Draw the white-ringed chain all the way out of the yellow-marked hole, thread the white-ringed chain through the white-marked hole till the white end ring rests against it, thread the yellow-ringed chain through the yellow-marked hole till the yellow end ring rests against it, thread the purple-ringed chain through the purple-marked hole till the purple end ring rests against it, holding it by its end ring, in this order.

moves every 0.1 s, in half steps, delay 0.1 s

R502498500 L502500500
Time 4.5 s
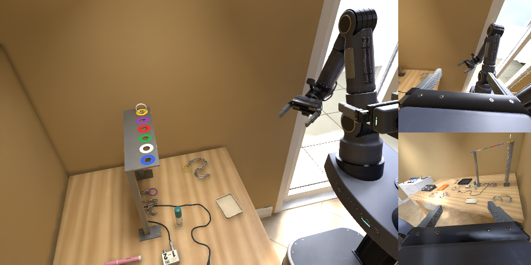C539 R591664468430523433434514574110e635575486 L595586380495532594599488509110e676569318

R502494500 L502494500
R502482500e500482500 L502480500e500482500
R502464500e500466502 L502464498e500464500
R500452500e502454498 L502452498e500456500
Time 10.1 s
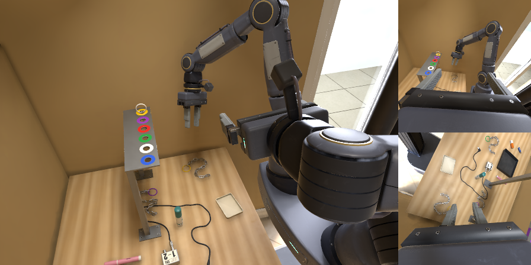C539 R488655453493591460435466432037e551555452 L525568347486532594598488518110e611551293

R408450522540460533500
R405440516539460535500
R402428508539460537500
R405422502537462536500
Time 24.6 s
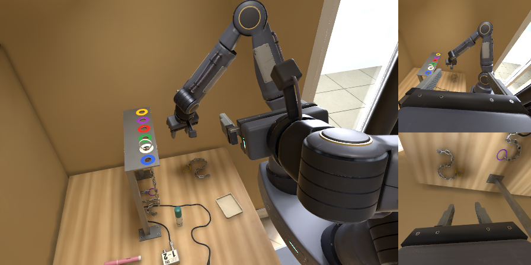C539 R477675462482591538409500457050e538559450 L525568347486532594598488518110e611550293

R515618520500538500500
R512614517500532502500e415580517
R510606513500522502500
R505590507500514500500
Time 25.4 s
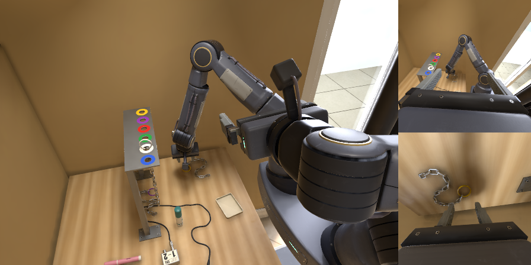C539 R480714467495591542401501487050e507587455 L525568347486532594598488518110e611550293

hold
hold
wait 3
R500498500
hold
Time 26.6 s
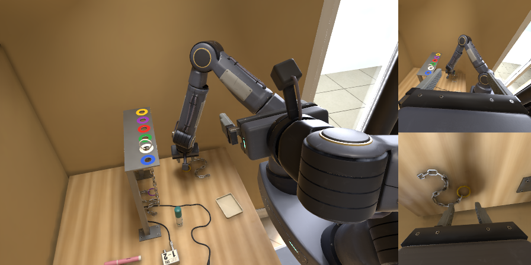C539 R480715467495591542401500487050e506588455 L525568347486532594598488518110e611550293

R502544498
R502538498
R502528498
R502516498
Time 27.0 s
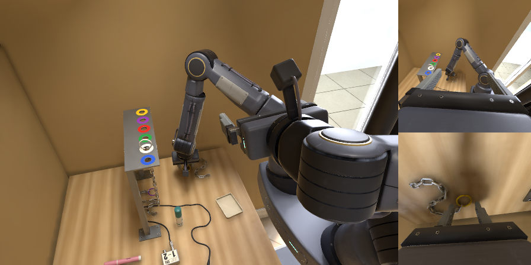C539 R480724466495591542401500487050e502596455 L525568347486532594598488518110e611550293

hold
hold
R502500500500500500460
R502498500500500500460
R502498500500500500460
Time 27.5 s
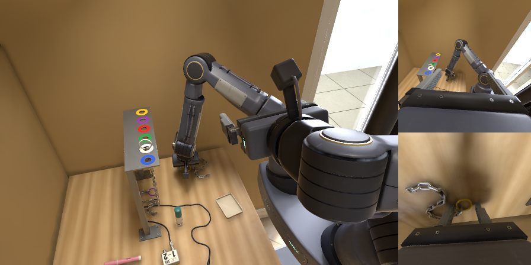C539 R480726466495591542401500487050e501598455 L525568347486532594598488518110e611550293

hold
R502500500500500500461
hold
hold
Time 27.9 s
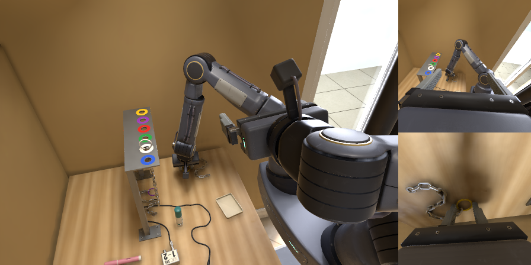C539 R480726466495591542401500487039e501598455 L525568347486532594598488518110e611550293

hold
hold
hold
R502492500500498500500
R502482500500496500500
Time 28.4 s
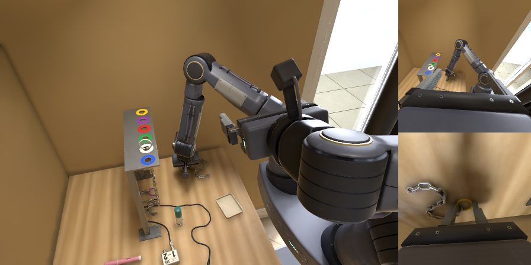C539 R480726466495591542401500487039e501598455 L525568347486532594598488518110e611550293

R502466500500492500500
R502452500500490500500
R504440500500486500500
R504432500500484500500
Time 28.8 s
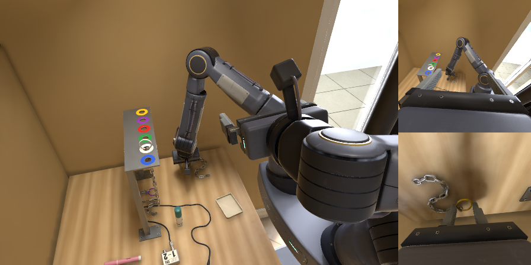C539 R480719466493591541402500482039e504591455 L525568347486532594598488518110e611550293

R502416500500480502500
R504402498500476502500
R504388500502474500500
R504382500502474500500
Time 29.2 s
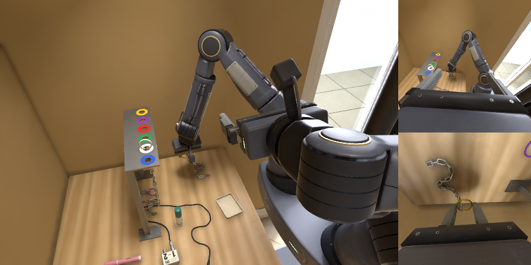C539 R480702466485591540406499467039e515576454 L525568347487532594598488518110e611550293

R504380498500472500500
R504382498500472500500
R502382500502472500500
R498380498502470500500
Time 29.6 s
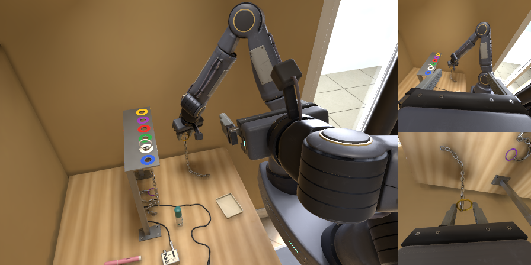C539 R481676466477590536414499448039e538558450 L525568347487532594598488518110e611550293

R494378497502468500500
R491380495502468502500
R489382495500468502500
R487382496500466502500
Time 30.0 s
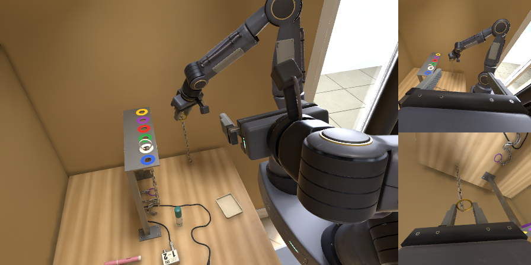C539 R479649465469590531429500430039e560550443 L525568347487532594598488518110e611550293

R483380494502464502500
R481380492502464502500
R479380493500466502500
R477380493500466502500
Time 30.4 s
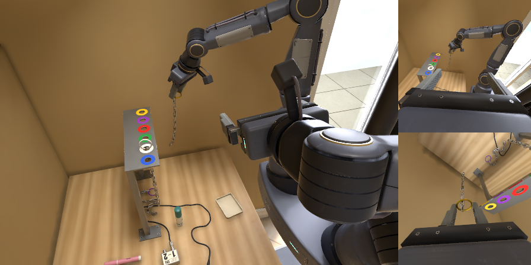C539 R475624464461589523449499414039e573549439 L525568347486532594598488518110e611550293

R477382493502464502500
R479384493502464504500
R479384491500466504500
R477390491500466504500
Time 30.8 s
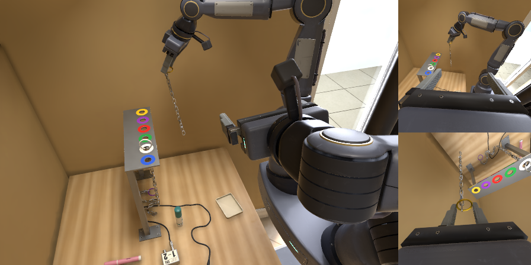C539 R470598462454588512474499404039e574549440 L525568347486532594598488518110e611550293

R472398489500466504500
R470412490500468502500
R466426488500468502500
R462436485500468504500
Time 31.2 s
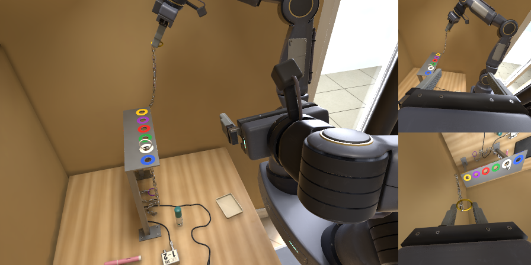C539 R464576460451587500499499400039e565550443 L525568347486532594598488518110e611550293

R460450485500470504500
R462462487500472504500
R466476488500476502500
R470486490500482502500
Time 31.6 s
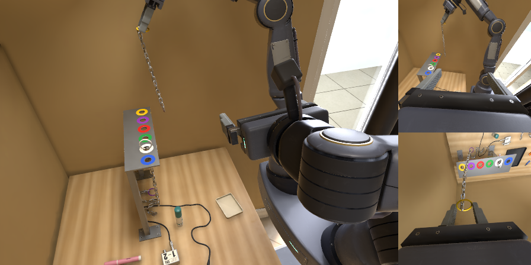C539 R455565457451587488522500403039e549552444 L525568347486532594598488518110e611550293

R472492489500486502500
R477496491500488502500
R485498492500490502500
R493500495
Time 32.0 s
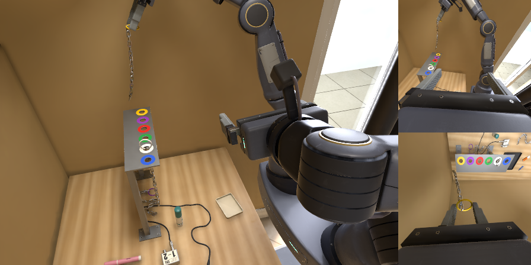C539 R449563455452586483534500406039e539556445 L525568347486532594598488518110e611550293

R500498498500498502500
hold
hold
R502498500
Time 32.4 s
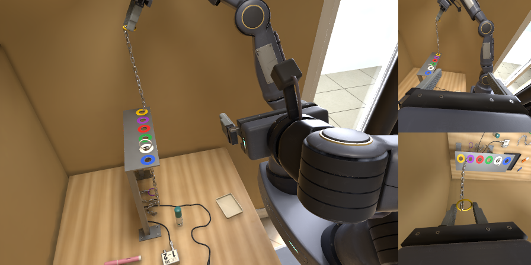C539 R447563454452586482536500407039e537557445 L525568347486532594598488518110e611550293

hold
hold
hold
hold
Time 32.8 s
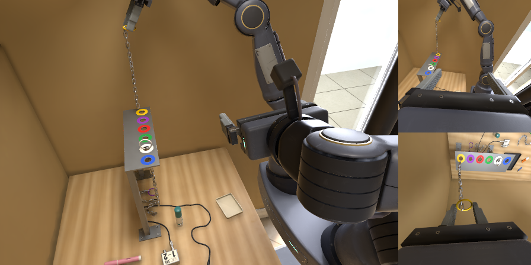C539 R447563454452586482536500407039e537557445 L525568347486532594598488518110e611550293

hold
hold
hold
hold
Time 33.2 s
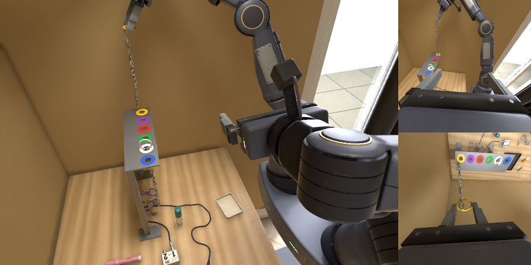C539 R447563454452586482536500407039e537557445 L525568347486532594598488518110e611550293

hold
hold
hold
hold
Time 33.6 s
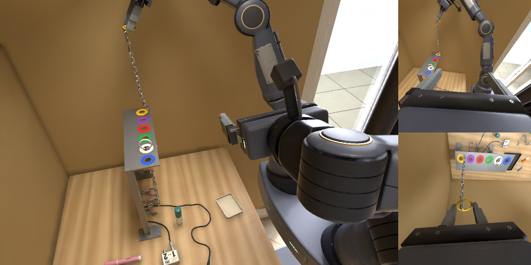C539 R447563454452586482536500407039e537557445 L525568347486532594598488518110e611550293

hold
hold
hold
hold
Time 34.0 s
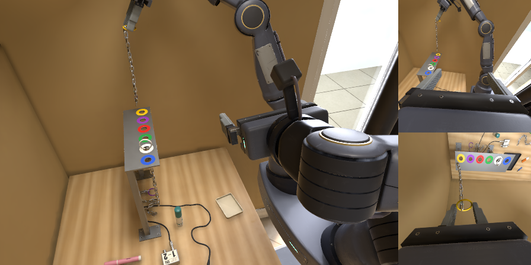C539 R447563454452586482536500407039e537557445 L525568347486532594598488518110e611550293

hold
hold
hold
hold
